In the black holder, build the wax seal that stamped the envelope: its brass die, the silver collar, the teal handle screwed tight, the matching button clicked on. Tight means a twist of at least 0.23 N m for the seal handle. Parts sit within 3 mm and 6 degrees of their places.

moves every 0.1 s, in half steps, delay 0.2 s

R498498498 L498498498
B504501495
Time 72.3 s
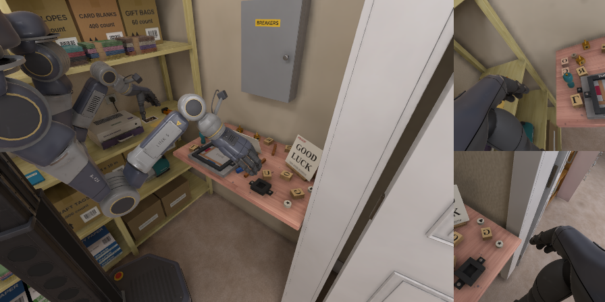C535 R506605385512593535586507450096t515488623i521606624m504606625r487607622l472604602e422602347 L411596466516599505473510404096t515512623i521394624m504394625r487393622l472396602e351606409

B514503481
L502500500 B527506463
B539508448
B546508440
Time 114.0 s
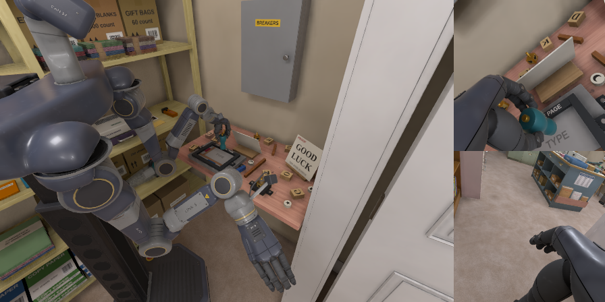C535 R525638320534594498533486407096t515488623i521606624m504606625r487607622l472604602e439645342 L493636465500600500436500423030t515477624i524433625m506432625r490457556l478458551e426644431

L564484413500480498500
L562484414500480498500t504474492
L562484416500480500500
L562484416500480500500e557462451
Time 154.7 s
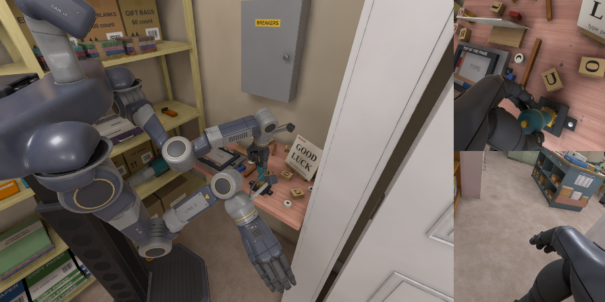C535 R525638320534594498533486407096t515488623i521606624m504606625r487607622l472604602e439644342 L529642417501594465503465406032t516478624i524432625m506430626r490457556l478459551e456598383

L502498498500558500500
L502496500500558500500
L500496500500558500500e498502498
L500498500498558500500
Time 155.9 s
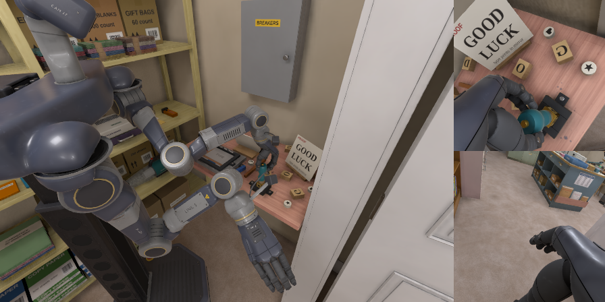C535 R525638320534594498533486407096t515488623i521606624m504606625r487607622l472604602e438644342 L530642417467594489412465469032t515478624i524432625m506430626r490457556l478459551e455603384

L498498498500558500500
L497498496500558500500
L495496497500558502500e515492511
L495496497500558502500t501471491
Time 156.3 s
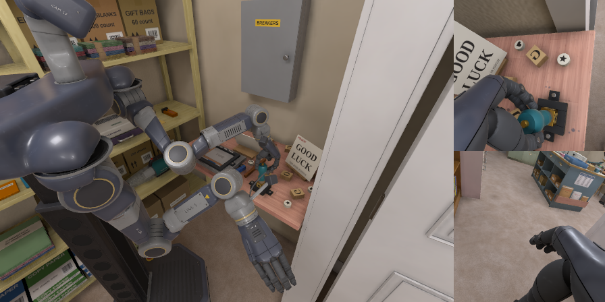C535 R525638320534594498533486407096t515488623i521606624m504606625r487607622l472604602e438644342 L530642416466594505407465514032t515478624i524432625m506430626r490457556l478459551e457604387

L495498497500556500500
L496498499500558500500t502467489i497518494m500518493
L494496499500558500500t502463486i497520493m500520492
L494496499500558500500t503460484i497522492m499522491e515492513
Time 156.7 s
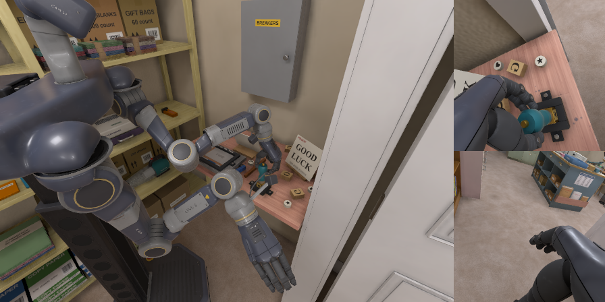C535 R525638320534594498533486407096t515488623i521606624m504606625r487607622l472604602e438644342 L530642416471594520422465552032t515478624i524432625m507430626r490457556l478459551e459603390

L493498497500558502500
L493498497500558502500t502460484
L494498499500558500500t500460484
L494496501500560500500
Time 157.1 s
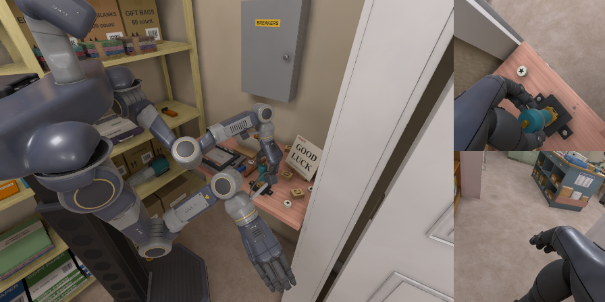C535 R525638320534594498533486407096t515488623i521606624m504606625r487607622l472604602e438644342 L530642416480594529446465577031t519478624i523432625m505431626r490457556l478459551e462603392

L492496502500556502500
L494498501500534502500t495460484
L498498502500490500500t492461484
hold
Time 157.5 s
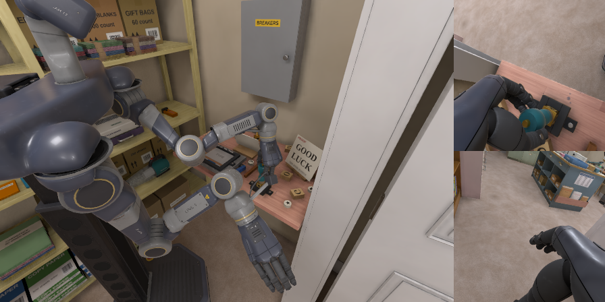C535 R525638320534594498533486407096t515488623i521606624m504606625r487607622l472604602e438644342 L530642416491594533475465591030t523477624i523431625m505432626r490457556l478459551e463603395

hold
Lt493461484
hold
Lt492461484
L496498501500510502500
L494498501500518502500
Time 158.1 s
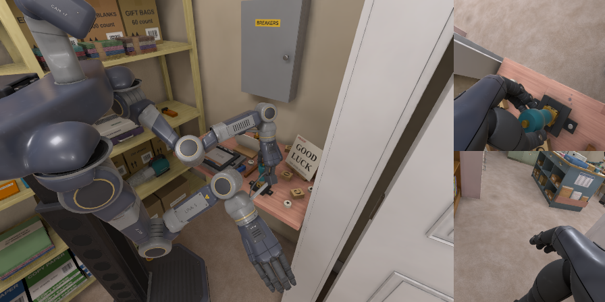C535 R525638320534594498533486407096t515488623i521606624m504606625r487607622l472604602e438644342 L530642416489594532468466588030t520477624i523432625m505431626r490457556l478459551e463603395

L494498501500522502500t491461483
L498498500500496500500
Lt490461483
hold
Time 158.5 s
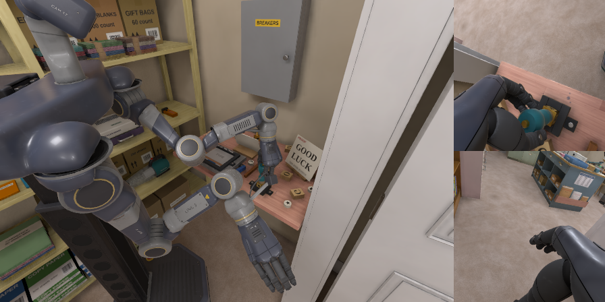C535 R525638320534594498533486407096t515488623i521606624m504606625r487607622l472604602e438644342 L530642416492594533476466591030t520477624i523432625m505431626r490457556l478459551e463603395

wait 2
Lt496474492i499515496m501515494
L496496503t498494499i500504499m501504499
Lt500501500i500499500m500499500
Lt499502500i499498500m500498500
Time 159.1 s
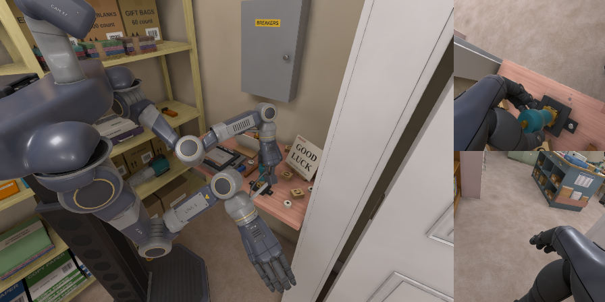C535 R525638320534594498533486407096t515488623i521606624m504606625r487607622l472604602e439644342 L530642416490594532470466589031t518478624i524432625m505431626r490457556l478459551e463603395

Lt498503500i499497500m499497500
Lt498504500i500496500m500495500r500501501l500500501
L498498500500500500500t497508500i500490500m501491499r500502504l500501503
Lt498506500m501493499r500503505l501503504
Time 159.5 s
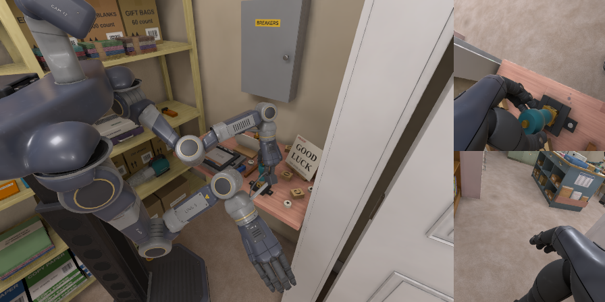C535 R525638320534594498533486407096t515488623i521606624m504606625r487607622l472604602e439644342 L529642416490594533471466590038t518481624i523428626m504427626r490457556l478459551e463603395

Lt498503500i500495500m501496499r500501506l501502505
Lt499500500i501500500
Lm501500500r500500502l500500502
L496500499t500499500r500500502l500500502
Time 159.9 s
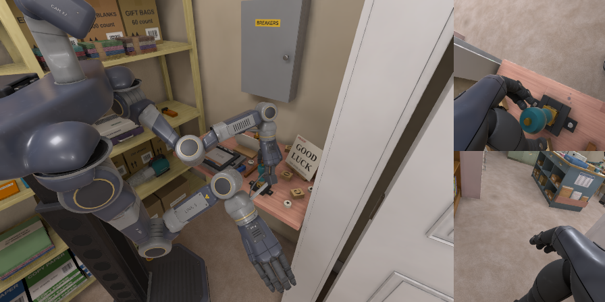C535 R525638320534594498533486407096t515488623i521606624m504606625r487607622l472604602e439644342 L530642416490594533471466589053t515487624i523419626m506420625r490460562l479461556e463603395

Lr500500502
L498500500r500500502l500500502
Lr500500502
hold
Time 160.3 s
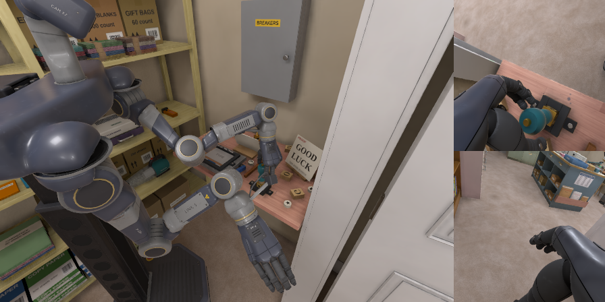C535 R525638320534594498533486407096t515488623i521606624m504606625r487607622l472604602e439644342 L529642416490594533471466589051t515486624i524420626m506420625r490460564l478461558e463603395

L498492500
L496482501
L496474501
L498470500
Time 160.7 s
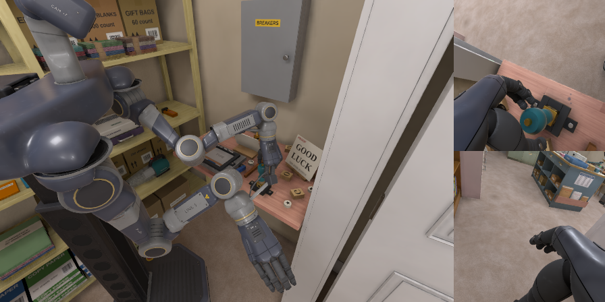C535 R525638320534594498533486407096t515488623i521606624m504606625r487607622l472604602e439644342 L529641416490594533471466589051t515486624i524420626m506420625r490460566l478461559e464603395

L498476502
hold
hold
hold
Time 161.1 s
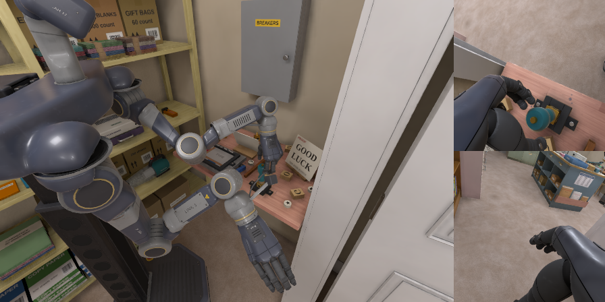C535 R525638320534594498533486407096t515488623i521606624m504606625r487607622l472604602e439644342 L529636416490594533471466589051t515486624i524420626m506420625r490460566l478461559e464601395

Lt500501500i500499500m500501500
Lt500506501i498492501m499512495
Lt500515501i495483501m499529479
Lt500521499i493479498m499533460
Lt500519498i494484497m500522459
L498498500m500508476
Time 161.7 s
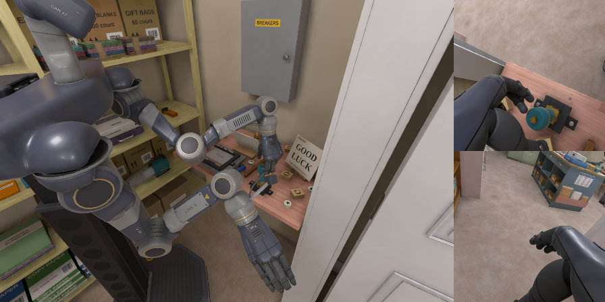C535 R525638320534594498533486407096t515488623i521606624m504606625r487607622l472604602e439644342 L529636416490594533471466589059t515501625i520403627m505449603r490460566l478461559e464601395

Li498496499m501501489
Lm501500495
hold
L501490496500498498500t500488501i499507501
